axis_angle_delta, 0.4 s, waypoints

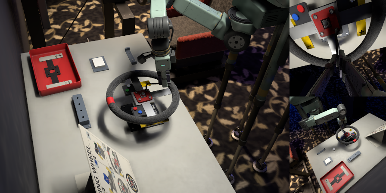R 631 152 1006, -15 4 -99, -28 -96 0, 5. Base. Camera 1033 967 1844, -26 -65 -71, -94 33 4

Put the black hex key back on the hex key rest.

position: 0.5 1.5 0.2; rotation: 0.09 0.01 -1.00 9.5; gripper: 0.0
base: 0.0 0.0 0.1
